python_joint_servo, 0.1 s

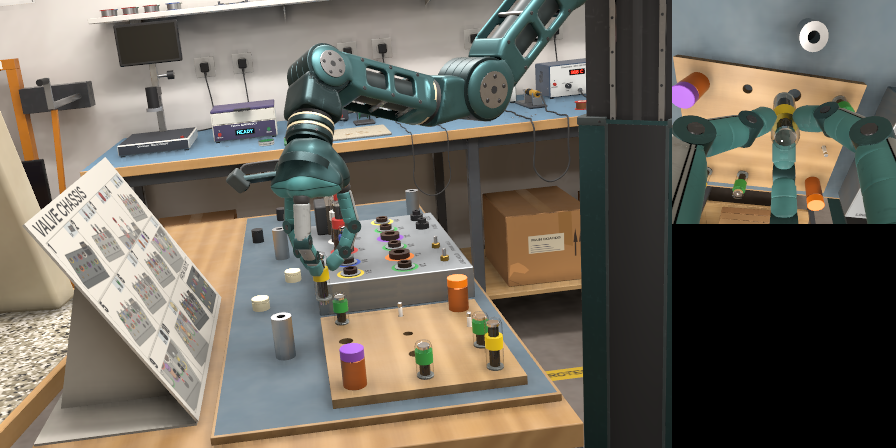R joints 13 44 66 26 -78 140, 649 -80 145, 0 0 -100, -88 -48 0, 15, tips 0 -15 151, 14 8 152, -13 7 151. Torso joints 751. Base. Camera 1274 640 452, -65 -71 -26, -71 69 -10
arm.servo_j([0.222, 0.760, 1.145, 0.452, -1.361, 2.449])
arm.gripper.move(0.015)
arm.move_thumb(0.000, -0.015, 0.151)
arm.move_index(0.014, 0.008, 0.152)
arm.move_middle(-0.013, 0.007, 0.151)
torso.move(0.751)
base.move(0.000, 0.000, 0.000)

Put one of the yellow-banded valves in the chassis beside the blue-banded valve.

arm.servo_j([0.313, 0.749, 1.177, 0.490, -1.414, 2.388])
arm.gripper.move(0.000)
arm.move_thumb(0.000, 0.002, 0.142)
arm.move_index(-0.008, -0.004, 0.136)
arm.move_middle(0.009, -0.005, 0.136)
